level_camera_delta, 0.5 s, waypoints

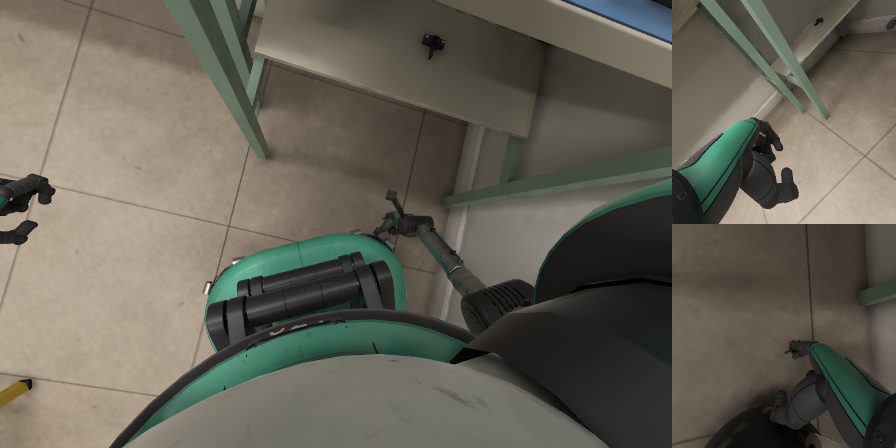R 262 863 5, -50 79 -36, 63 62 47, 81, tips 17 28 107, 26 128 112, 5 118 124, -9 40 66, -21 39 60. L -402 463 27, 0 100 0, -45 1 -89, 16, tips 17 -25 106, 17 -69 108, 7 -44 74, -10 -40 66, -21 -39 59. Base. Head -15 59. Camera 943, 13 99 2, 99 -13 0

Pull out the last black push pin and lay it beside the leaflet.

R500494500500500500501t499501500i498500501m500504497r500500500l500500500 L500500500500500500499t500500500i500500500m500500499r500500500l500500500 B500500500
